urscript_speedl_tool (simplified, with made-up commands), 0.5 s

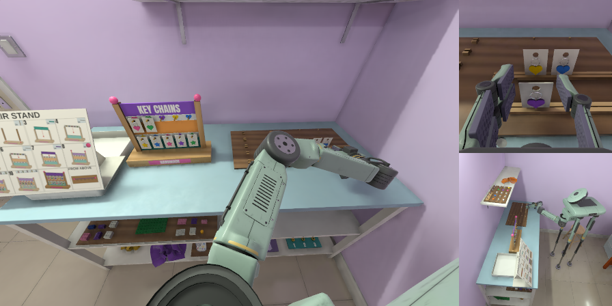R 462 458 547, -4 34 94, 100 0 4, 54. Base. Head -21 42. Camera 551, 0 66 75, 100 0 0

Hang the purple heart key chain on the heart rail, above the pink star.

speedl(in_tool([-0.005, 0.001, 0.013, -0.01, -0.01, 0.00]), a=5)
rq_move(141)
set_base([0.000, 0.000, 0.000])
set_head([0.00, 0.00])
